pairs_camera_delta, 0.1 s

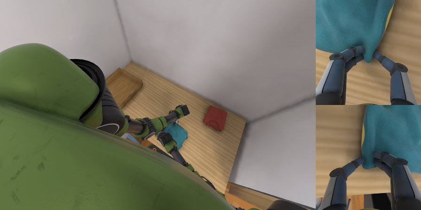R 48 258 950, 24 23 94, 87 37 -32, 20, tips 0 -19 146, 12 18 146, -12 19 147. L 134 164 997, 0 66 75, -87 -37 33, 19, tips 0 19 145, 12 -17 146, -12 -17 147. Base. Camera 991, 0 -45 -89

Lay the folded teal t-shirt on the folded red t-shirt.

R: position x=+3 y=+0 z=-2 rotation rx=+0.9 ry=-1.8 rz=+0.9 grip=-9 thumb thumb_x=+0 thumb_y=+5 thumb_z=+0 index index_x=+0 index_y=-4 index_z=+0 middle middle_x=+0 middle_y=-5 middle_z=+0 | L: position x=+3 y=+1 z=-2 rotation rx=+0.9 ry=-1.4 rz=+0.7 grip=-8 thumb thumb_x=+0 thumb_y=-4 thumb_z=+0 index index_x=+0 index_y=+5 index_z=+0 middle middle_x=+0 middle_y=+5 middle_z=+0 | base forward=+0 left=+0 turn_left=+0.0
